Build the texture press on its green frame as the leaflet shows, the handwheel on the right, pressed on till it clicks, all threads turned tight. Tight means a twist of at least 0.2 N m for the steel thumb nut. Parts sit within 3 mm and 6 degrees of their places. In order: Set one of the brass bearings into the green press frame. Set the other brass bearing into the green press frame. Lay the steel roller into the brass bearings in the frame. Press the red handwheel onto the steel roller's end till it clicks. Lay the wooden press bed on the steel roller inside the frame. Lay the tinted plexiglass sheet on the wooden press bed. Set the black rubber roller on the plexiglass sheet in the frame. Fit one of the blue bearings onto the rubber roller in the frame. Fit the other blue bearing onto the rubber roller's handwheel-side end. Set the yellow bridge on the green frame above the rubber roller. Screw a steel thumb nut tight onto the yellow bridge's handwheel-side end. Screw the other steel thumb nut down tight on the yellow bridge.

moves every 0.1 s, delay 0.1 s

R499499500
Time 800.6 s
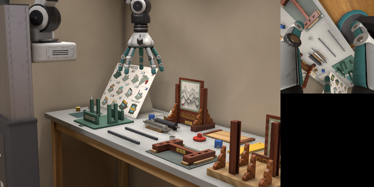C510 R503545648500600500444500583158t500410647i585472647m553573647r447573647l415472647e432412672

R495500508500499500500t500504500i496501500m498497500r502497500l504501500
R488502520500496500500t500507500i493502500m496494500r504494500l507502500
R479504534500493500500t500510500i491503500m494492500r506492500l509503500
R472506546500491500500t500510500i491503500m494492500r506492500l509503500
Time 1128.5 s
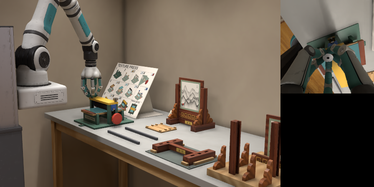C510 R437590758500600500578500437019t500484646i516490647m514513647r493516646l484498646e408457691

hold
R501499500501504500500t499515491i482518487m479487486r508479487l521495489
R501499500501519500500
R501498500500532500500
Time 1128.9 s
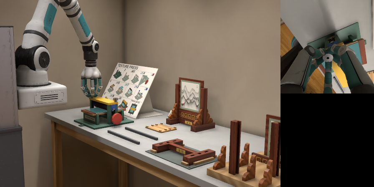C510 R437590759500600500574501433019t500484646i516491647m514513647r493516646l484497646e408457691

R501499500500525500500t499515491i482518486m479487486r507478487l521495489
R501499499500511500500i484517487l518502489
Rm478488486r506477486l517503489
hold
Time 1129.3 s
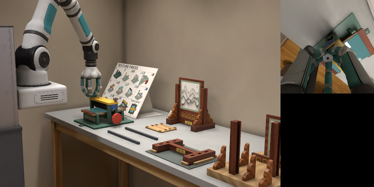C510 R437590759499600500553500415019t500484646i516494646m514513646r493517646l486492646e408457691

R500499499500500499500t500511494i487510492m486488490r507484491l513503493
R500499499500495499500t500504498i496503498m494497497r502493497l505501498
R501499499501489500500t500499500i500499500m500501500r500499500l500499500
R501499499501485500500i500500499r499500500l500499500
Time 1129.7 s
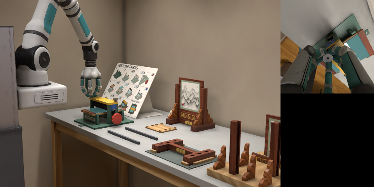C510 R437590759500600500557500418021t500484646i517494647m515513647r493517647l485493646e408457691

R501499499500483500500t500499500i500500499m500501500l499500500
R500499499500482500500i501500499r500501499
R500499499500483500500t500497499i502499499m502502499r500503499l497500499
R500499499500489500500t500493500i506498500m503505500r497505499l493500500
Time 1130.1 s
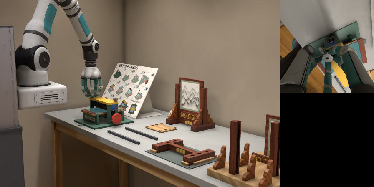C510 R437590759500600500576500435024t500482646i519494646m515515647r490519647l484491646e408457691

Rt500490500i509497500m504509500r493507499l487499499
R500499498500499500500t500491500m502508500r492505500l489499500
Rt500495500l494500500
Rr498500500l498500501
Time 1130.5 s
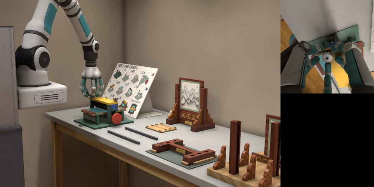C510 R438590759500600500580500440042t500471646i527491646m518523646r484525646l472490646e408457691

R499497499r499499500
R499489499
R500478499
R500467498
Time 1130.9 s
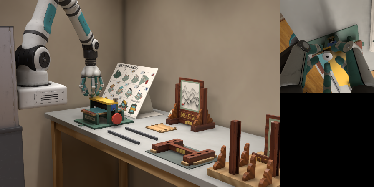C510 R437587759500600500580500440044t500470646i528491646m518524646r482524646l471490646e408457690

R500460498
R500458499
R500460499
R500467499
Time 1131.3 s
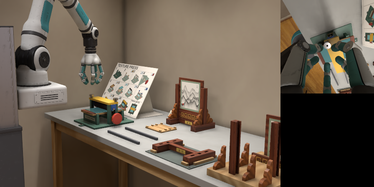C510 R438571759500600500580500440044t500470646i528491646m518524646r482524646l471490646e404452681

R500476499
R500488499
R500496499
hold
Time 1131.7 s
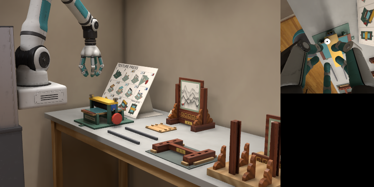C510 R438563759500600500580500440044t500470646i528491646m518524646r482524646l471490646e402451677

hold
hold
hold
hold
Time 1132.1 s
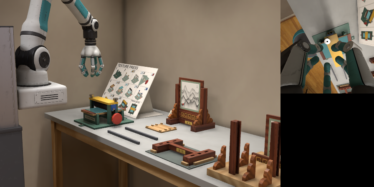C510 R438563759500600500580500440044t500470646i528491646m518524646r482524646l471490646e402451677

hold
hold
hold
hold
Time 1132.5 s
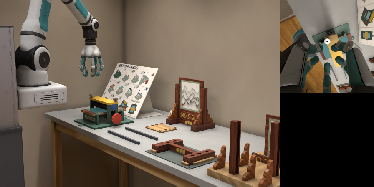C510 R438563759500600500580500440044t500470646i528491646m518524646r482524646l471490646e402451677

done
